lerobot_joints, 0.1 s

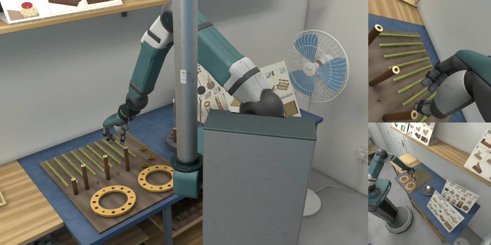R joints -66 45 109 -14 -17, 291 529 1012, 19 -1 -98, 19 98 3, 27, tips 15 26 125, 24 68 126, 6 68 126. Torso joints 825. Base. Camera -846 -12 1764, 85 21 -48, 23 -97 -2
{"j1.pos": -65.9, "j2.pos": 45.5, "j3.pos": 108.7, "j4.pos": -13.9, "j5.pos": -16.6, "grip.pos": 28, "thumb_x.pos": 15.0, "thumb_y.pos": 26.3, "thumb_z.pos": 124.9, "index_x.pos": 23.5, "index_y.pos": 68.0, "index_z.pos": 125.6, "middle_x.pos": 6.3, "middle_y.pos": 67.6, "middle_z.pos": 125.6, "t1.pos": 824.7, "forward.pos": 0.0, "left.pos": 0.0, "turn_left.pos": 0.0}

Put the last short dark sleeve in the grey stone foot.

{"j1.pos": -71.4, "j2.pos": 47.1, "j3.pos": 105.1, "j4.pos": -11.5, "j5.pos": -11.5, "grip.pos": 27, "thumb_x.pos": 15.0, "thumb_y.pos": 26.4, "thumb_z.pos": 124.9, "index_x.pos": 24.1, "index_y.pos": 67.2, "index_z.pos": 124.9, "middle_x.pos": 6.2, "middle_y.pos": 68.0, "middle_z.pos": 125.5, "t1.pos": 824.7, "forward.pos": 0.0, "left.pos": 0.0, "turn_left.pos": 0.0}
